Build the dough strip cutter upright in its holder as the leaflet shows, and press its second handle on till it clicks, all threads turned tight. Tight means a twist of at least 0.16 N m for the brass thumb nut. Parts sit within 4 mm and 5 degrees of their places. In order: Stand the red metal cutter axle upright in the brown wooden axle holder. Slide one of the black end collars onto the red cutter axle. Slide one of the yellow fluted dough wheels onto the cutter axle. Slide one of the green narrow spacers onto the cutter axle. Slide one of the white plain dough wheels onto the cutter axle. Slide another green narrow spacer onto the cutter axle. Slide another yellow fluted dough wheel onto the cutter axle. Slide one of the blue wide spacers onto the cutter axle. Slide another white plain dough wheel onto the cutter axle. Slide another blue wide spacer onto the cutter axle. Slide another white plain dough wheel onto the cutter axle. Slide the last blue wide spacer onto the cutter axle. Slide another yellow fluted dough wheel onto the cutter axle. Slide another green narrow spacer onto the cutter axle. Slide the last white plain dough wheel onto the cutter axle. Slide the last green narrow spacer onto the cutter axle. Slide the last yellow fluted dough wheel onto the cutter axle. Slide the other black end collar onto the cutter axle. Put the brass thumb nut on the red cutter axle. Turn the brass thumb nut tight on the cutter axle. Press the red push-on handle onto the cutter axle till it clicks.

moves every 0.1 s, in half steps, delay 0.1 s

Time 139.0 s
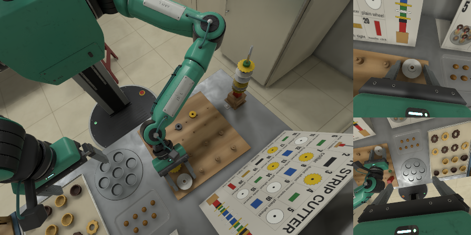C564 R437603264500600500419500441110e345564254 L494664266543566438417501445053e516606377

L498498501500500500490
L498498501500500500490
L500498503500500500490
hold
L498498501
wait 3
L498478501
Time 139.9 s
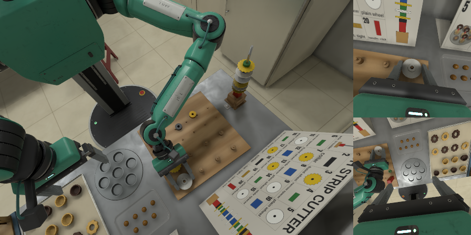C564 R437603264500600500419500441110e345564254 L494664266542566438417501444052e516606377

L501454504
L512430521
L526414540
L540412560
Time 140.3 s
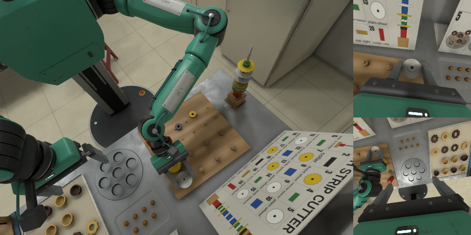C564 R437604264500600500419500441110e345564254 L495655268543566438417501444052e518602380

L551420576
L555424586
L555424586
Re504504499 L555424586e518458602
